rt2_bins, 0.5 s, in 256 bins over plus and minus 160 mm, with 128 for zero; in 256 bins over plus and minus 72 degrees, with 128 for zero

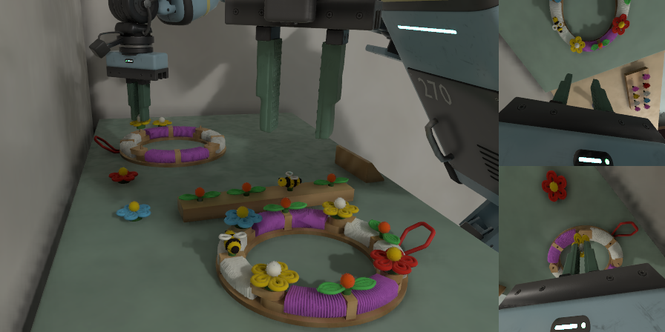R 626 -241 102, 0 0 -100, 87 -50 0, 10. L 444 305 220, 1 0 -100, -87 49 -1, 36. Base. Camera 533 656 305, -13 -93 -33, -99 14 2

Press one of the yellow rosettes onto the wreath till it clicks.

0 129 127 113 128 128 128 235 128 128 128 128 128 128 171 128 128 128
